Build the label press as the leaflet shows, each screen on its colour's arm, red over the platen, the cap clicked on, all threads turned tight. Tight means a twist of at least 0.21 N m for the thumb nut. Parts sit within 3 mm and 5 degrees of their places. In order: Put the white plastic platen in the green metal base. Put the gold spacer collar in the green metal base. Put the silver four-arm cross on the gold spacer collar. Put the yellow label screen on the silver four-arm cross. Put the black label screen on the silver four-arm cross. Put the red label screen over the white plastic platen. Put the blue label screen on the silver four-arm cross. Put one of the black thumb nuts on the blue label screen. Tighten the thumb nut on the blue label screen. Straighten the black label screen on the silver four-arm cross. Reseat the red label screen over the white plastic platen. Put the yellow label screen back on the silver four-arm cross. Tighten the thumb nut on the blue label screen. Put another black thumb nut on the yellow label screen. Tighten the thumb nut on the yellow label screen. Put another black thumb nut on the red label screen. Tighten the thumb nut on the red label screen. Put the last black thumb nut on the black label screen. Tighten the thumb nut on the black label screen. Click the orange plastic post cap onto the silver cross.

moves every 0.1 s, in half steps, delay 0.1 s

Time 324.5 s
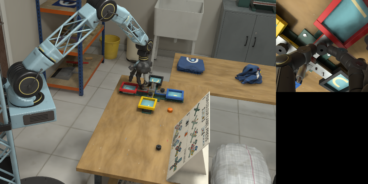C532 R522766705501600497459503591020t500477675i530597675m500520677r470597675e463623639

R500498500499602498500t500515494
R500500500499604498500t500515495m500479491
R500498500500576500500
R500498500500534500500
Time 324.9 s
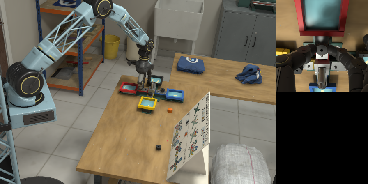C532 R522766705499600496531504595020t500477675i530595676m500520677r470594676e458623647

hold
Rt500514495m500480492
Rt500513496m500482493
R502498499500498500500t500506498m500492497
R502498499500496500500t500500499m500499500
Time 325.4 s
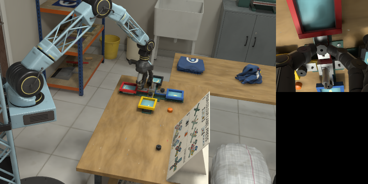C532 R522766705498600496538504592020t500477676i530595676m500520677r470594676e457623648

R502500499500492500500t500499500m500501500
R502500499500490500500
R500500500500482500500t500499500
R499500498500468500500t500498500m500501500
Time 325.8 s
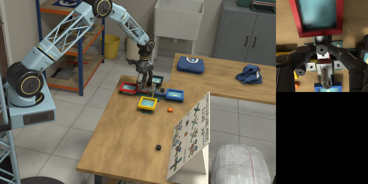C532 R522766705499600496533504594024t500475676i530595676m500522678r470594676e457623647

R497496500500444500500t500496500m500504500
R499492498500418500500t500496500
R499492498500402500500t500498500
R499496498500398500500t500499500i500514493m500502500r500515492e521496469
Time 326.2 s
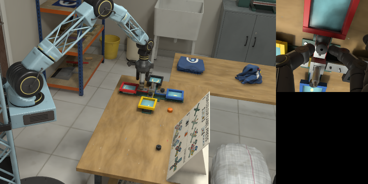C532 R522765705500600496495504600030t500472676i530595676m500525678r470594676e460622643

R499498498500398500500i500517491r500517491
R499498498498398501500i500517490r500517490
R500500497498398501500i500516489r500516489
R500502497501400502500i500513490r500514490
